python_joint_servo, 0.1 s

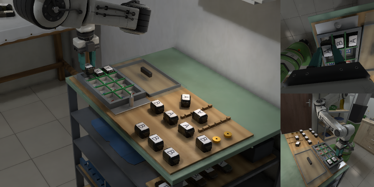R joints -14 69 -97 77 -109 79 -1, 603 435 96, 0 0 -100, 100 9 0, 36. Torso joints 494. Base. Camera 73 -993 871, 41 75 -52, 88 -47 1
arm.servo_j([-0.240, 1.205, -1.701, 1.352, -1.910, 1.372, -0.014])
arm.gripper.move(0.036)
torso.move(0.494)
base.move(0.000, 0.000, 0.000)

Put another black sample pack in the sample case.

arm.servo_j([-0.242, 1.203, -1.702, 1.348, -1.912, 1.370, -0.014])
arm.gripper.move(0.034)
